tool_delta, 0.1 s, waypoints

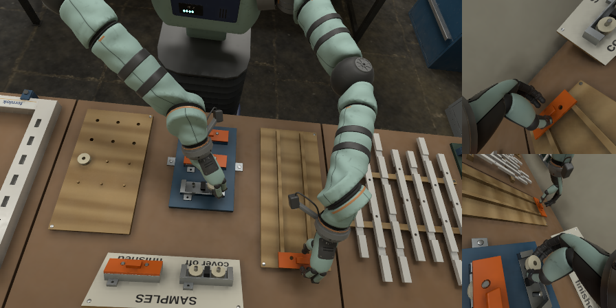R 24 629 221, 1 100 0, 52 0 -85, 23, tips 12 21 104, 20 58 105, 6 57 105. L 236 628 48, -1 100 0, 4 0 100, 25, tips 12 -21 105, 20 -58 105, 5 -59 105. Camera 677, 10 90 43, 99 -11 0

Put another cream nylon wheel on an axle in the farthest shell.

R500500503500499500485t501511497i499494498m500495498 L500500500500500500500t500500500i500500499m500501499
